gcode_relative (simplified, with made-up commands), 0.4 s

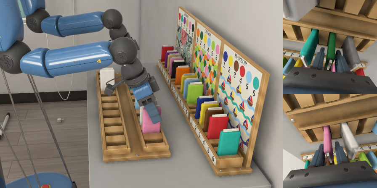R 504 -330 924, 42 0 -91, 1 100 0, 31. L 504 33 922, 42 0 -91, 1 100 0, 33. Base. Camera 311 -1162 1412, 16 88 -44, 99 -16 3

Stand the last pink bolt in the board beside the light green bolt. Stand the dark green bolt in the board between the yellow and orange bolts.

T1 G91 G1 X0.1 Y-0.2 Z0.7 A0.0 B0.0 C0.0 S0.0
T2 G91 G1 X0.1 Y0.0 Z0.8 A0.0 B0.0 C0.0 S0.0
